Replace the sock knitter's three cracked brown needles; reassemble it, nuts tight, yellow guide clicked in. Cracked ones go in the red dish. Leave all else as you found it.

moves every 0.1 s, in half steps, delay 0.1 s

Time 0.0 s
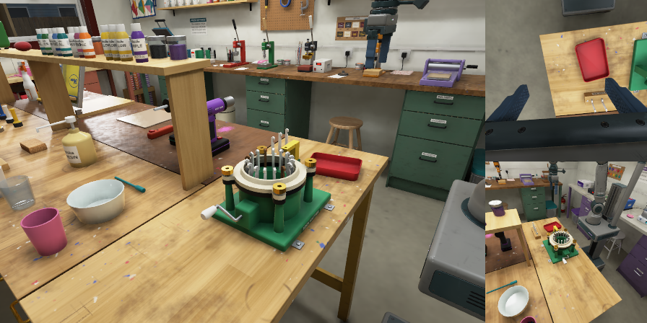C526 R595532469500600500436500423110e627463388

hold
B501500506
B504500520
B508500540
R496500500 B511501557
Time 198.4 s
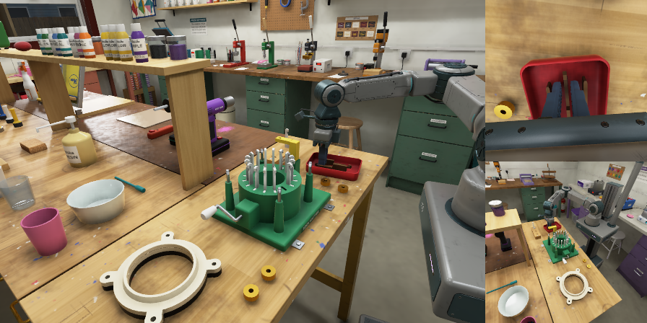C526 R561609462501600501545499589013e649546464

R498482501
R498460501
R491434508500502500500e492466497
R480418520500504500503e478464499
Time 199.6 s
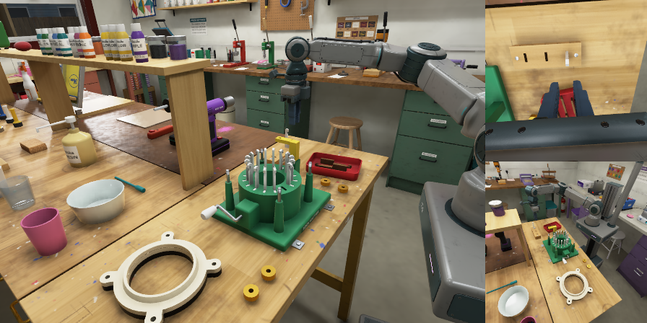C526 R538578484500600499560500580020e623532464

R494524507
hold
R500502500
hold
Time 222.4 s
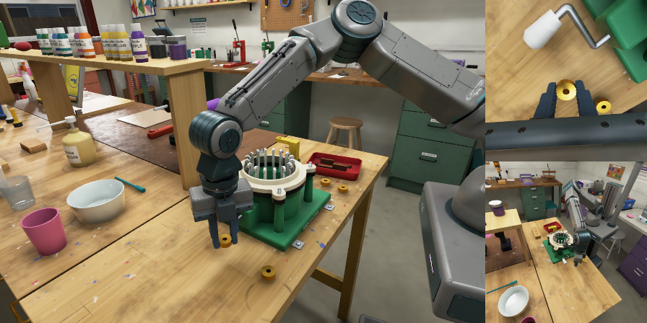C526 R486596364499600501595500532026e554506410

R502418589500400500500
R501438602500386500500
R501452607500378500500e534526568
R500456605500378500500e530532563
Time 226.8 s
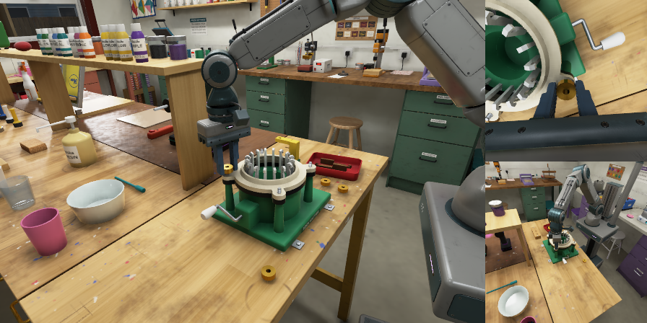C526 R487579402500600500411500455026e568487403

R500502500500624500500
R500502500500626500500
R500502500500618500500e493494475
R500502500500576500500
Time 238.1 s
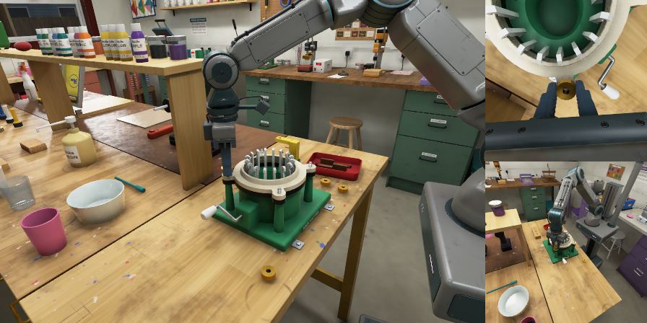C526 R487579402500600500495500400026e569491412

R500500500500622500500
R500500500500622500500
R500500500500624500500e495488469
R500500500500624500500
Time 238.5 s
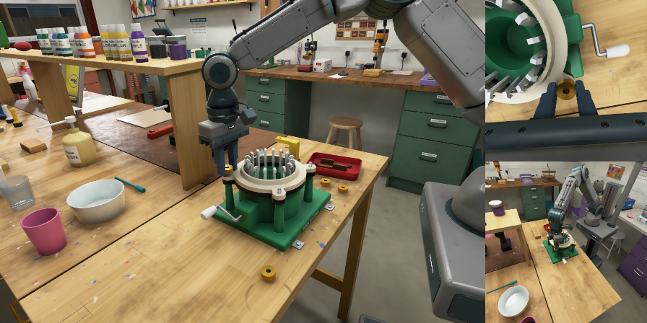C526 R487579402500600500422500438026e568488405

R500500500500622500500
R500500500500622500500
R500500500500622500500
R500500500500616500500e495496474
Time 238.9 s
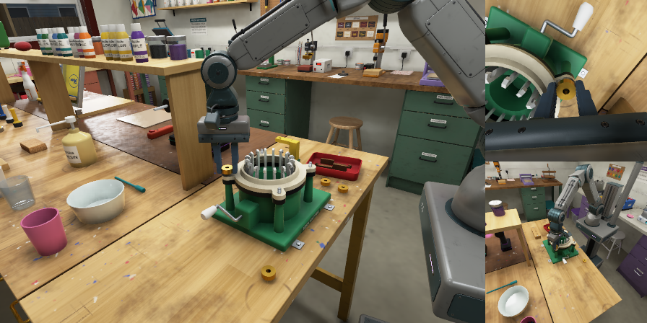C526 R487579402499600500402499519026e567486398

R500500500500576500500
hold
hold
R500500500500500500500
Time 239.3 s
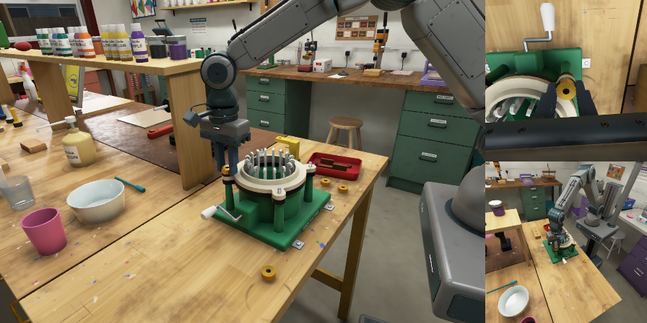C526 R487579402499600500419499559026e567485395

hold
R500500500500500500510
hold
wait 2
R500500500500476500500
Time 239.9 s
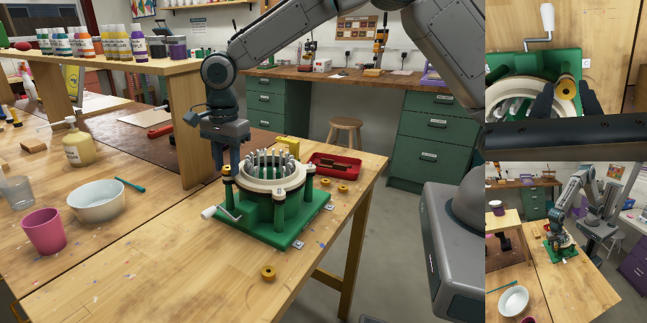C526 R487579402499600500419499559036e567485395

R500500500500432500500
R501500502500396500500
R501500502500382500500
R500500500500382500500
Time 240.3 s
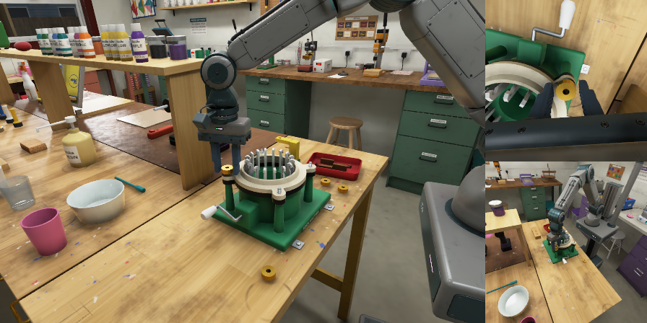C526 R487579402499600500406499533036e567485397

R500500500500382500500e503512538
R500500500500382500500
R501500502500382500500
R500500500500380500500
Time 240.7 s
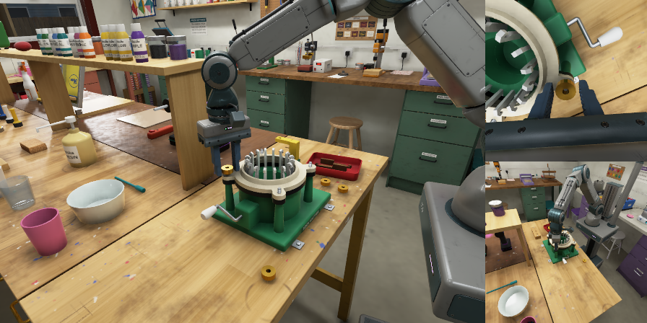C526 R487579402500600500417500444036e568487404

R500500500500380500500
R500500500500382500500e502518539
R502500499500382500500
R500500500500382500500
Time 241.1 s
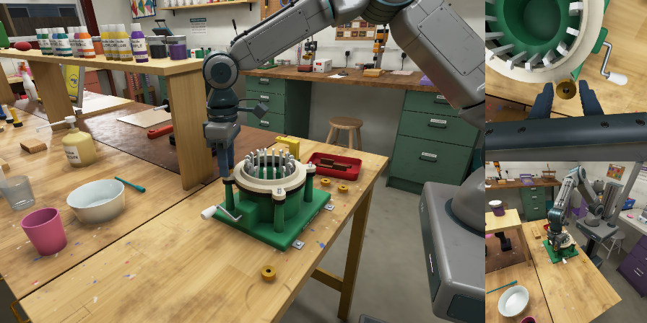C526 R487579402500600500486500401036e569490411

R500500500500382500500
R500500500500382500500e500524535
R500500500500382500500
R500500500500382500500
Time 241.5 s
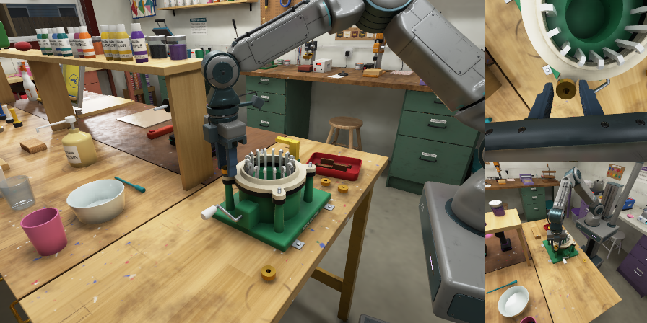C526 R487579402500600501563500422036e569494418

R500500500500380500500e499528533
R500500500500380500500
R500500500500382500500
R500500500500382500500e500532530
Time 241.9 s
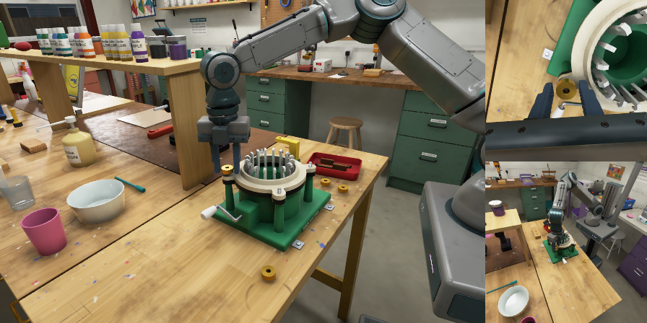C526 R487579402500600500600500494036e569500424

R499500498500382500500
R501500502500396500500
R500500500500424500500
R502500499500456500464
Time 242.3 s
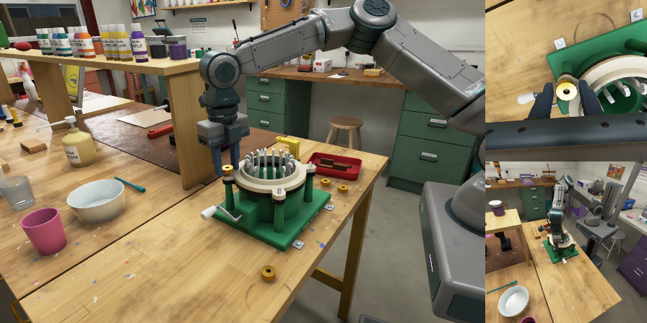C526 R487579402500600501574499567036e569506430

R500500500500480500500
hold
hold
R500500500500526500500e502498499
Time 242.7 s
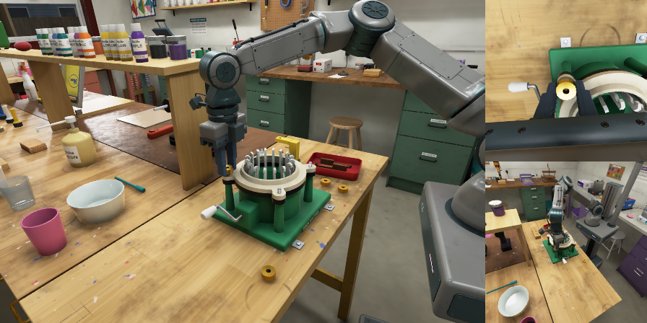C526 R487579402500600501559499581026e569507431

R500500500500572500500
R500500500500608500500
R500500500500620500500e504468474
R500500500500622500500
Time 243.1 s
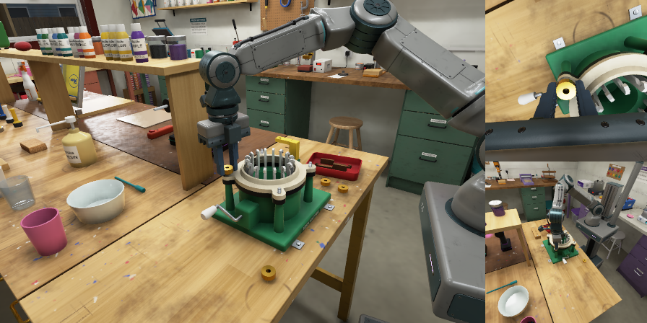C526 R487579402500600501586499550026e569504428

R500502500500622500500
R500502500502622499500e500474470
R500502500502622499500
R500502500502622499500
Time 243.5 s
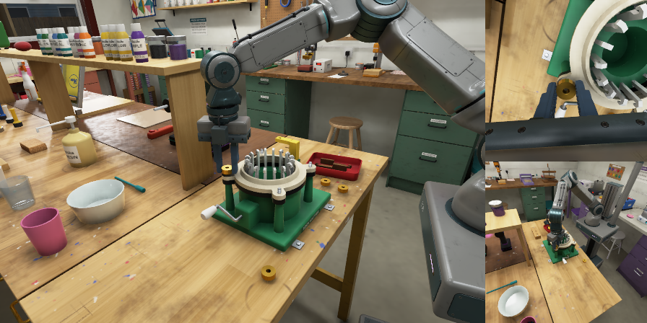C526 R487579402500600500598500479026e570498422

R500502500502622499500
R500502500502622499500e498478466
R500502500500622500500
R500502500500622500500
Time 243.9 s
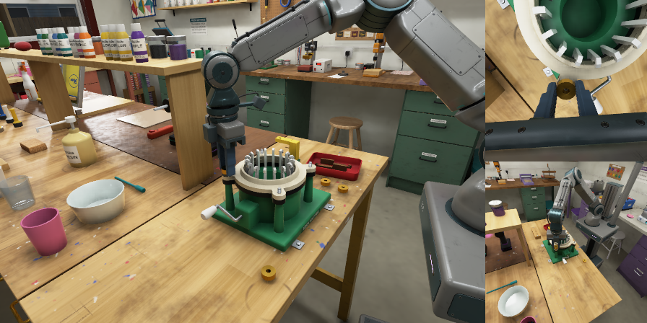C526 R487579402500600500539500408026e569493415

R500502500500622500500
R500502500500622500500e496484467
R500502500500622500500
R500502500500622500500
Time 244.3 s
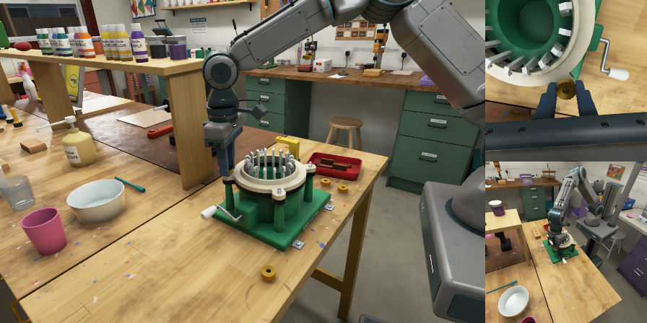C526 R487579402500600500466500406026e569489408

R500502500500622500500
R500502500500622500500e493492470
R500502500499622498500
R500502500499622498500
